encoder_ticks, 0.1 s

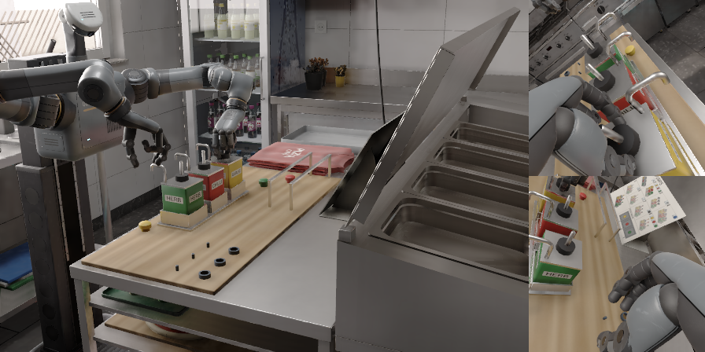R joints 80 104 -66 111 128 -63 -31, 526 -318 245, 1 0 -100, 59 81 1, 36, tips 17 21 124, 26 73 125, 6 73 125, -13 40 66. L joints 69 71 -56 115 113 -64 -30, 512 94 154, -1 2 -100, -6 100 2, 18, tips 17 -22 123, 26 -69 124, 6 -44 65, -13 -41 58. Torso joints 634. Base. Camera 1389 -1451 649, -41 86 -31, 90 43 -2
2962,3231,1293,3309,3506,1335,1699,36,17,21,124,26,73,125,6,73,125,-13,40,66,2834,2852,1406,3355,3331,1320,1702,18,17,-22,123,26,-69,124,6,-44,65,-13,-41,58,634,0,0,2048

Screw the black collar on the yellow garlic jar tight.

2962,3231,1293,3308,3507,1334,1698,36,17,21,124,26,73,125,6,73,124,-13,40,66,2853,2751,1425,3222,3435,1145,1420,4,18,-33,121,25,-58,121,6,-45,64,-13,-41,58,634,0,0,2048
